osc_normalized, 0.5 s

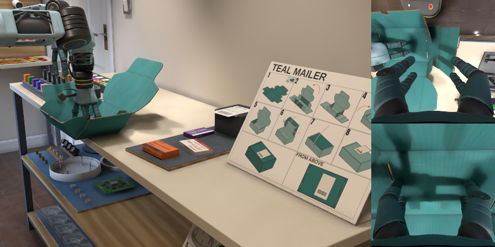R 438 85 834, 0 0 -100, -9 100 0, 112, tips 19 -66 132, 19 66 131, -19 66 131, -19 -66 131. L 426 277 990, 1 -14 -99, -8 99 -14, 67, tips 19 42 132, 19 -42 132, -19 -43 132, -19 44 132. Base. Camera 19 -1390 1275, 46 85 -28, 88 -48 -1

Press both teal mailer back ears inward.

[0.000, 0.000, 0.000, 0.000, 0.000, 0.000, -0.81, 0.001, -0.004, -0.007, 0.000, 0.000, 0.000, 0.000, -0.001, 0.008, 0.000, 0.000, 0.000, 0.167, -0.044, -0.032, -0.070, 0.030, -0.093, 0.37, 0.000, -0.066, -0.003, 0.000, 0.078, -0.006, 0.000, 0.080, -0.006, 0.000, -0.081, -0.006, 0.000, 0.000, 0.000]
